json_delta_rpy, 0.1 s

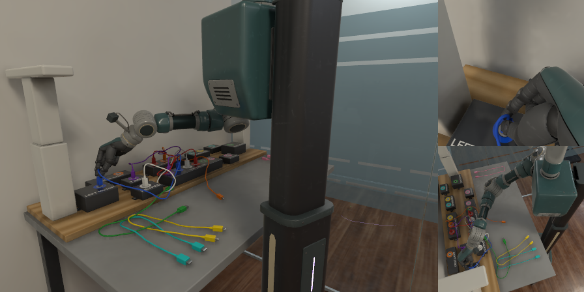R 452 323 116, -17 50 -85, 94 33 1, 0, tips 12 38 124, 18 51 125, 6 45 63, -10 43 56, -22 42 51. Base. Camera -465 428 402, 83 -51 -23, -53 -85 -1

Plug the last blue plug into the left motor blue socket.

{"arm": {"position": {"x": 1.8, "y": 0.2, "z": -0.1}, "grip": 0.01}}
